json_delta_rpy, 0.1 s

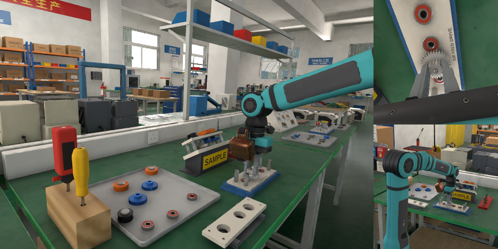R 552 -247 51, 0 0 -100, -94 34 0, 22. Camera 500 513 340, 36 -91 -19, -93 -37 4

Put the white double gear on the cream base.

{"arm": {"grip": 0.33}}
